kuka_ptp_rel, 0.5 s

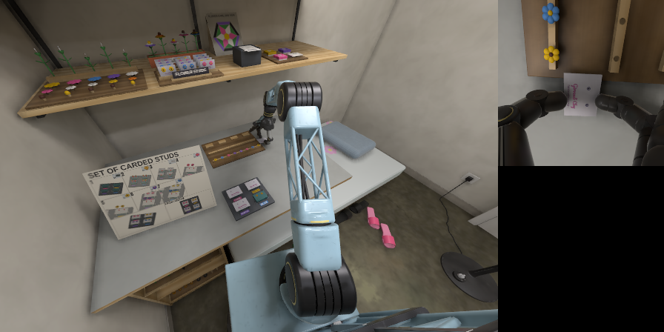R joints 10 52 1 67 7 65 -29, 883 -102 799, -4 13 -99, 96 28 0, 37, tips 0 -31 158, 30 122 160, 0 29 160, -30 121 160. Torso joints 343. Base. Camera 19 186 1496, 67 -15 -72, -22 -98 0

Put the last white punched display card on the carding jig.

PTP_REL {A1 0.00, A2 -0.29, A3 0.00, A4 -0.24, A5 -0.03, A6 0.52, A7 0.07}
GRIP(36.1)
SET_index({index_x 0.0, index_y 1.2, index_z -0.2})
